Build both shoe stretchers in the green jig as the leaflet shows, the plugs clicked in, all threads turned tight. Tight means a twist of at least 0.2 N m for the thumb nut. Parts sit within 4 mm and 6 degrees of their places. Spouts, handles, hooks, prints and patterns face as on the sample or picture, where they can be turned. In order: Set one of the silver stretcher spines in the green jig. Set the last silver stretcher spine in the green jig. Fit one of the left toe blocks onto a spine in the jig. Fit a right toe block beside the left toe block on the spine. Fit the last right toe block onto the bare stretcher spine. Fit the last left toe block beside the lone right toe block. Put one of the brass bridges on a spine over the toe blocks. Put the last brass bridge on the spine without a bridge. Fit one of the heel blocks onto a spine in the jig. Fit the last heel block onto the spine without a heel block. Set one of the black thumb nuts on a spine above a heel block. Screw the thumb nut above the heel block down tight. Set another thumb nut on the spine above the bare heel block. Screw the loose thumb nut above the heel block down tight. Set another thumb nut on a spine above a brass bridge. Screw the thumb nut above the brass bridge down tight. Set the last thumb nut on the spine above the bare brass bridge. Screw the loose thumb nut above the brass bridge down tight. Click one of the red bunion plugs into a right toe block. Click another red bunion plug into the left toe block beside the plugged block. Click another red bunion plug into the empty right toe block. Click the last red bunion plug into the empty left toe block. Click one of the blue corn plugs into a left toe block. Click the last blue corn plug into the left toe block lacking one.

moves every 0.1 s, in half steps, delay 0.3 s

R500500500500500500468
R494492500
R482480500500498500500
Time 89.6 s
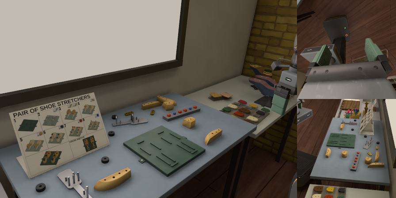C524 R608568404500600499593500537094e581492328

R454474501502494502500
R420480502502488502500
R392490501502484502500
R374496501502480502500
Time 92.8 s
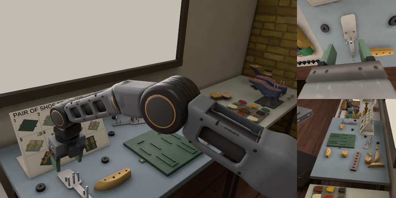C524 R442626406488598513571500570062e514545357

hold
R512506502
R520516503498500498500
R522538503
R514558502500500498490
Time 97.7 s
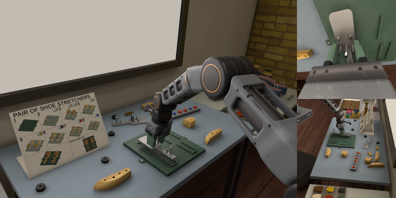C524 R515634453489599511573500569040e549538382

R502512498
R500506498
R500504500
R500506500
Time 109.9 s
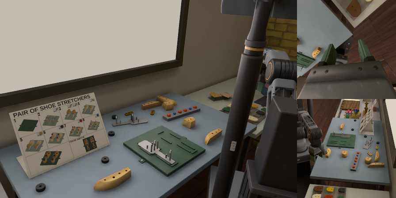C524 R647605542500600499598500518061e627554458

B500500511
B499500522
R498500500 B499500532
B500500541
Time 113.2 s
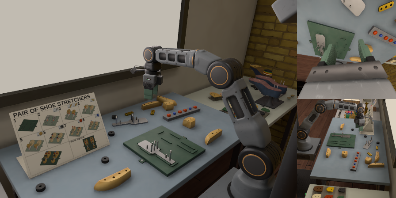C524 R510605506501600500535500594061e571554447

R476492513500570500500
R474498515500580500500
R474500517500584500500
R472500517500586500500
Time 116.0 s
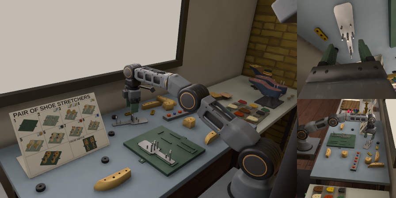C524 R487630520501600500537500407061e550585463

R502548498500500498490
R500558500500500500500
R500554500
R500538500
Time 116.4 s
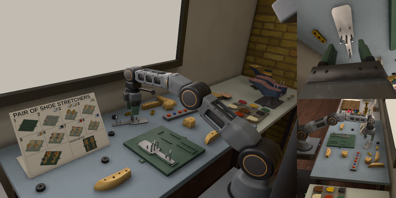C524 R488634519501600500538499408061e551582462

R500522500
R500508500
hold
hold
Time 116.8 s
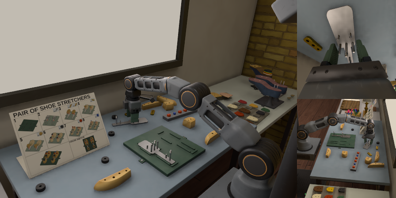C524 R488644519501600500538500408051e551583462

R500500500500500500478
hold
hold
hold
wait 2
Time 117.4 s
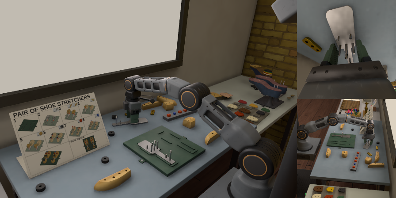C524 R488644519501600500538500408048e551583462

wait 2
R500488500
R502472500500498500500
R506446494500492500500
R516426486500482500500
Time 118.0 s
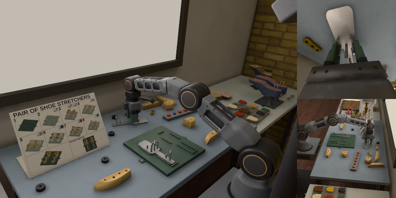C524 R488644519501600500538500408040e551583462

R533434471500462500500
R553460453500442500500
R568484440500426500500
R576492434500418500500
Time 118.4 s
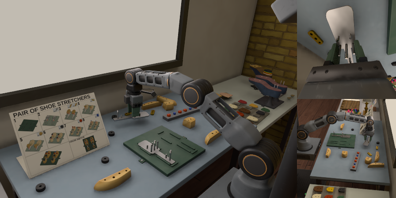C524 R490633517501600500546500411040e552579461

R580496432498412500500
R580498432498412498500
R580498432498412498500
R580498430500412498500
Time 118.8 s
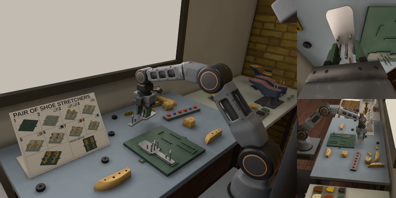C524 R504630505500600500585500448040e564560451

R580498430500412500500
R578498432498414500500
R574498436498418498500
R568500442500424498500
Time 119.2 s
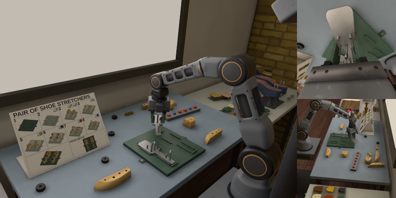C524 R521630490501600500600499509040e577548439

R549512457500444500500
R529522475498466500500
R512524490498484498500
R504520498
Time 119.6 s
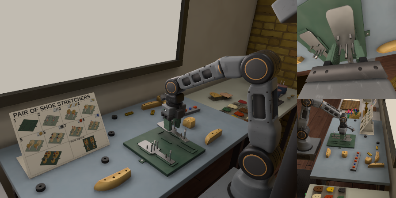C524 R535630477501600500579499561040e590542427

R500512500
hold
R500500500
hold
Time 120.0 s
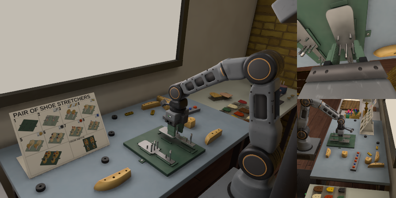C524 R538635475501600499572499569040e592541426

hold
hold
R502504500
R502510498500500502500
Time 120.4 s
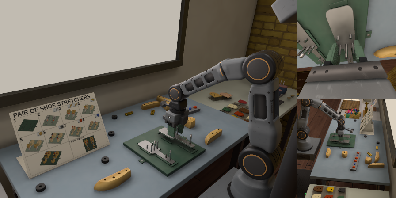C524 R538635475501600499572499569040e591541426

R502514498
R500512500
R500508500
R500504500
R500504500
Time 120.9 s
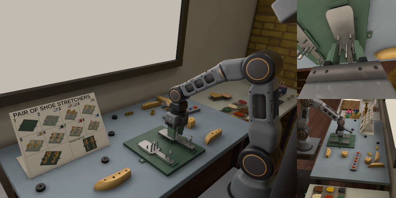C524 R538637475500600499572500569040e591541427

R500506500
R500508500
R500506500
hold
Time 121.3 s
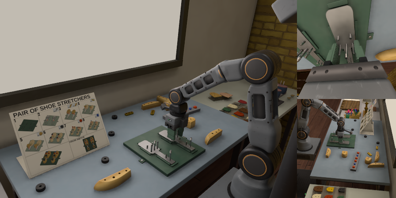C524 R538639475500600499572500569040e590542427

R500502500
hold
hold
R502504500500500500514
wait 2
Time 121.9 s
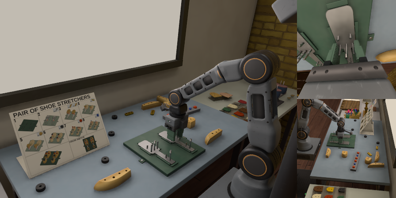C524 R538640475501600500572500569040e590542428

hold
hold
hold
hold
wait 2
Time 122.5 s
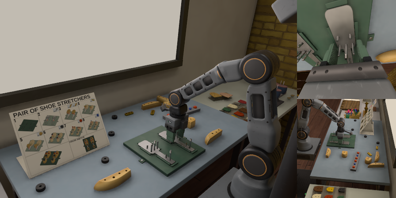C524 R538641475501600500572500569054e589542428

hold
R498488500
R498474500
R500450500
R500434498
R494438492500494500500
R482458482500486500500
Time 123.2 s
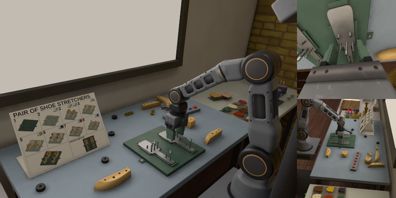C524 R538637475501600500572500569054e590542427

R461478459500470500500
R444492438500454500500
R430500420500442500500
R422502412498436500500
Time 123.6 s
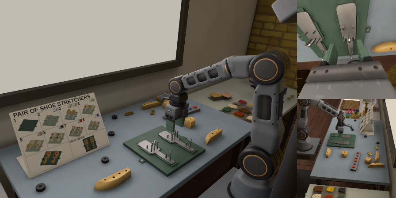C524 R536626473501600500567500574054e595540423

R418500408498436500500
R416502408500436500500
R416500408500436502500
R418500408498438502500
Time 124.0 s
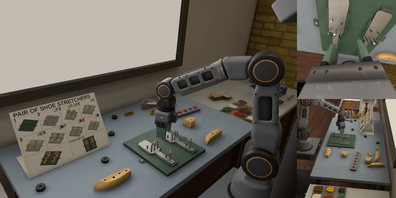C524 R521626456501600500532500595054e591541422

R416500408498440500500
R414502408500444500500
R416502408500446500500
R418502408498446502500
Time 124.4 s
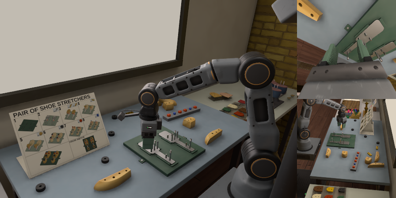C524 R504625437501600500488500599054e582543421

R424510416498452502500
R436520430498462502500
R455538451500474500500
R475548473500484500500
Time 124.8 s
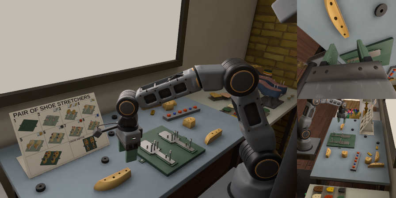C524 R487626418501600501451500587054e569547417

R488544490
R496526498
R500512500
hold
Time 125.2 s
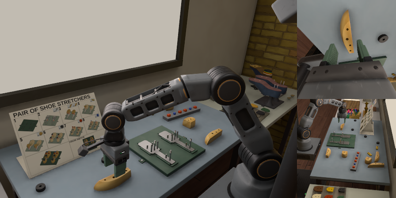C524 R479634409501600501437500578054e559553413

hold
R500500500
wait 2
R498508500
R498516498500500500491
R500532498
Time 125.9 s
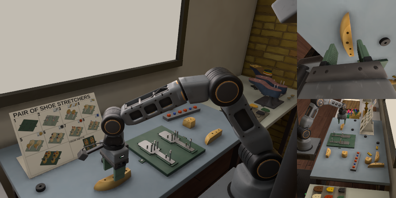C524 R479636409501600500437500578054e557554413

R500544500
R500540500
R500524500
hold
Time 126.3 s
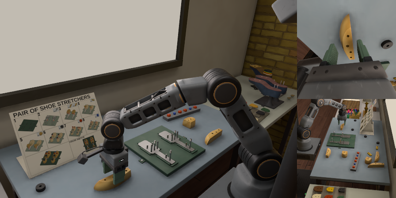C524 R479641409501600500437500578054e556555413

hold
hold
R500500500500500500479
hold
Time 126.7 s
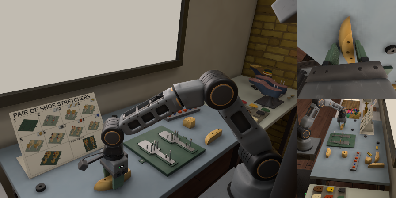C524 R479645409501600500437500578045e554557413

hold
hold
hold
hold
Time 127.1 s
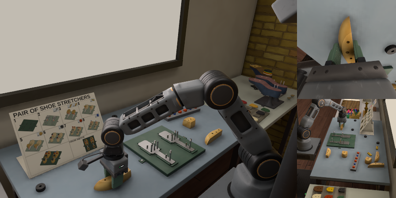C524 R479645409501600500437500578035e554557413

R500490500
R500474502500502500500
R504442510500508500500
R511416524500518500500
R523406553500542500500
R534420581500564500500
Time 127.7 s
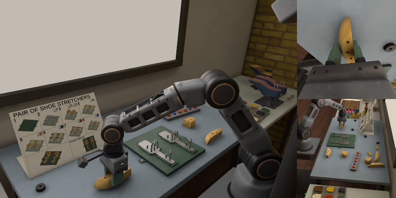C524 R479642409501600500438500578035e555556413

R543448603500582500500
R551476613500592500500
R553494617502596498500
R553498619502598498500
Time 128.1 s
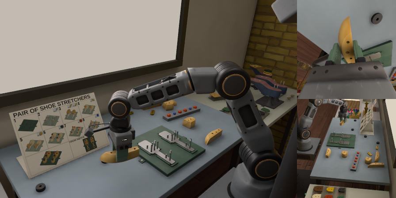C524 R484625421500600500468500595035e564550417

R549500611500594500500
R543502601500584500500
R532512573502562498500
R521524549502540498500
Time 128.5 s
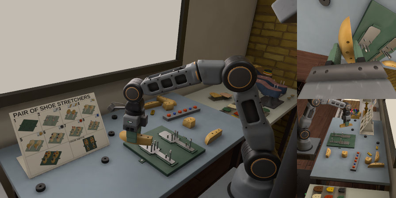C524 R495623446501600500536500593035e572547423

R509528522500520500500
R502522508
R500514500
hold
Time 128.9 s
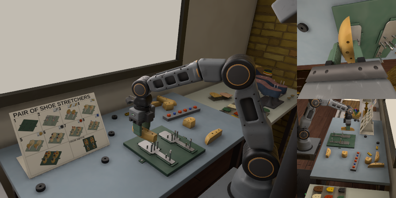C524 R501626459501600500569499572035e574546428

hold
hold
hold
R502506502
R502512502
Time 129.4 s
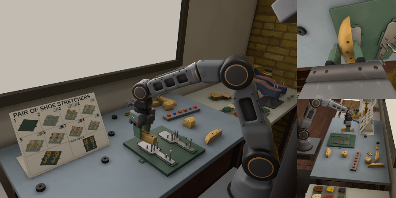C524 R501629460501600500570500571035e573547428

R502512500
R500506498
R500504500
R500506500
R500506500
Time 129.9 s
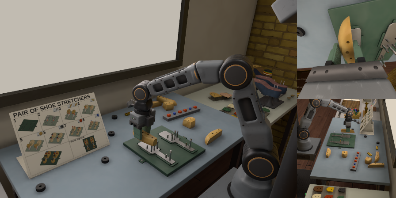C524 R501631460501600500570500571035e573547429

R500504500
R500502500
hold
hold
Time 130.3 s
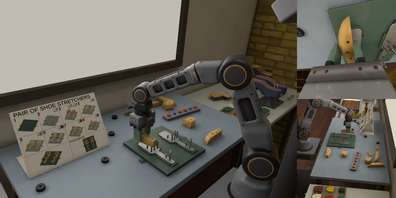C524 R501632460501600500570500571035e572547429

hold
R500506500
R500514500
R500528500
R500536500
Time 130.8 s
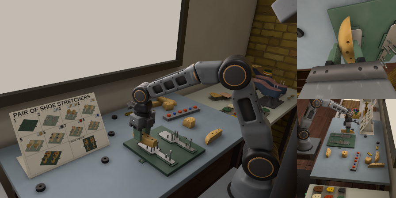C524 R501632460501600500570500571035e572547429

R500530500
R500520500
hold
hold
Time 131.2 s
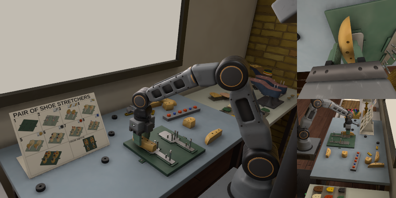C524 R501639460501600500570500571035e570548430

R500504500500500500512
hold
hold
hold
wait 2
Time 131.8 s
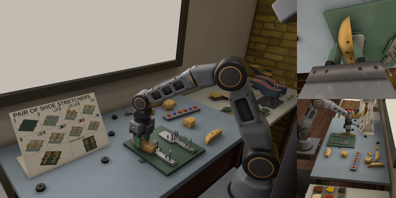C524 R501640460501600500570500571035e569549430

R502498500
hold
hold
hold
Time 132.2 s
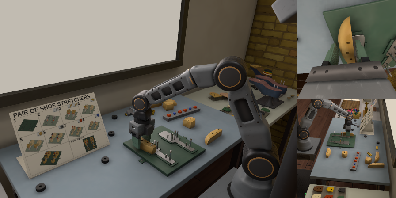C524 R501640460501600500570500571047e569549430

R500488500
R500472500500500500509
R502450502500498500500
R508436502500494500500
R526446509500482500500
R550470517500468500500
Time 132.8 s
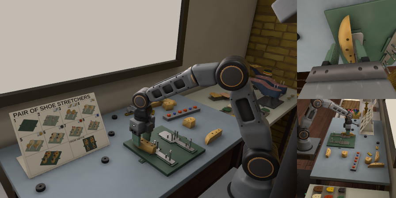C524 R501637460501600500570500571047e570548430

R573490526500452500500
R589496530500442500500
R599500533500436500500
R601500533500436498500
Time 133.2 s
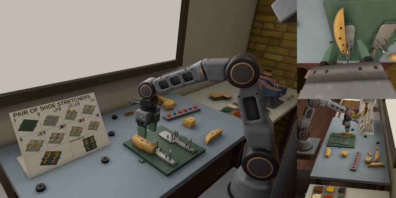C524 R508627462501600500557500582056e577545428

R601500535502436498500
R601500535502440498500
R601502535500442500500
R601500535500444500500
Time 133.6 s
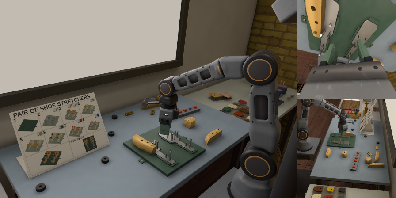C524 R528627469501600500516500599056e590541424

R601500535500446498500
R601500535500448498500
R603500535500448498500
R601500535502450500500
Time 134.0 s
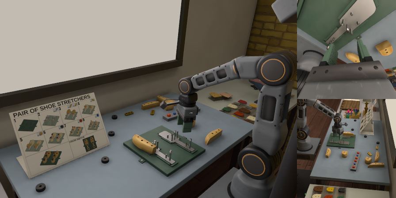C524 R549627476500600500475500597056e599540419

R595502533502454498500
R585506530502460498500
R559524522500472498500
R536538513500484498500
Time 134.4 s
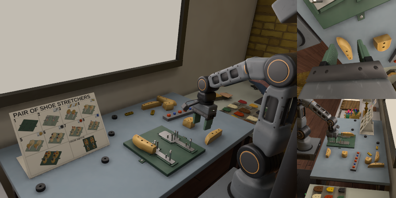C524 R570627483500600500442500581056e604540414

R516538506500492498500
R506524502
R500512500
R500506502
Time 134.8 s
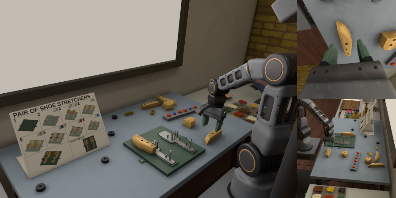C524 R581632486501600499428501570056e603540416

R500502500
hold
hold
R500508502
